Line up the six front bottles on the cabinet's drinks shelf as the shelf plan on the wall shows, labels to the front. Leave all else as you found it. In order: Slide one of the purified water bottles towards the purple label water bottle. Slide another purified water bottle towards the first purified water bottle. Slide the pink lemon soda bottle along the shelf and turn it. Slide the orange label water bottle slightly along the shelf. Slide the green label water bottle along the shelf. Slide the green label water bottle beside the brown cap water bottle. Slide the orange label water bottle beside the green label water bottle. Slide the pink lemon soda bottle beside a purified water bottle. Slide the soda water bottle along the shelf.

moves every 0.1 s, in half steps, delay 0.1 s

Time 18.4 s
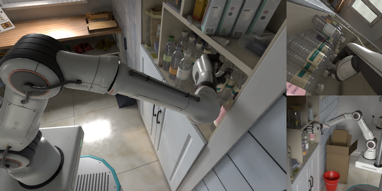C546 R583597380588504547453499588012t523543676i522589678m509564589r485561580l469559572e448546312

Rt500498500i500501500
Rt501497500i500502500
Rt500495500i500506499m500497504r500497504l501498504
Rt499496500i499506499m500497507r501496505l500498504
Ri499505499m500499511r500498508l501497508
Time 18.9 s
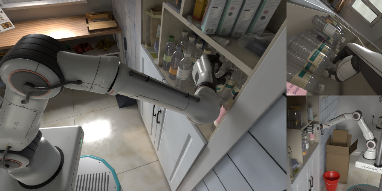C546 R583597380588504547453499588019t523539676i522594678m509563590r485560581l469559573e449546312

Ri499502500m500500505r500499505
Ri500499500m500500503l500500504
Ri500497500m500500503r500500503l501500503
Rm500499505r500500503
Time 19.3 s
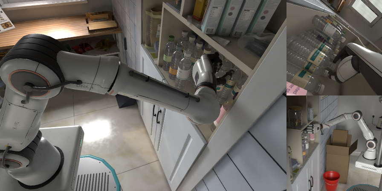C546 R583597380588504547453499588022t522536676i521599678m509561599r486557589l469556581e449546312

Rm500500503r500500503l501500502
Rm500501503r500500503l500500502
R489498496500504500500t500493500i500506500
R471498491500510500500m500501502
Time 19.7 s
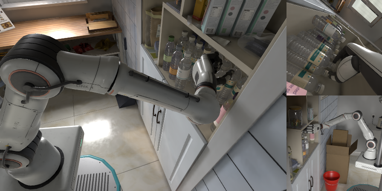C546 R583597380588504547453499588021t522536676i521598678m509560603r486557592l470556584e449546312

R452496484500520500500i500505500
R442496478498528499500
R444500477498534499500t500499500
R461502479500536500500
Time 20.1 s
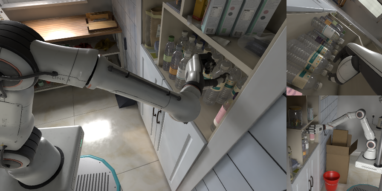C546 R574597376594503534466500594032t522529676i522604678m509561605r486557593l469556585e436539312

R475502480500538500500
R484500481499538502500
R489500483499538502500
R496498483500536500500
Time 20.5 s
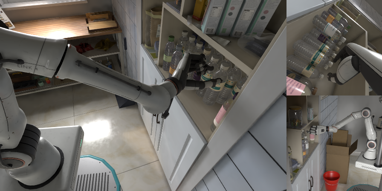C546 R569597371600503507493500600032t522529676i522604678m509561605r486557593l469556585e423534314

R500500483500536500500
R502498484500536500500
R503498486500536500500
R506498485500536500500
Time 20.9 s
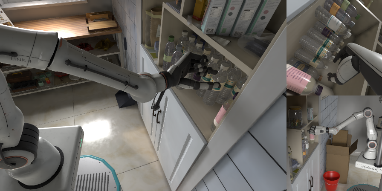C546 R569598365597504476524500597032t522529676i522604678m509561605r486557593l469556585e419533317

R508498484498538499500
R510496485499538497500
R510498485501538498500
R513498483500540500500
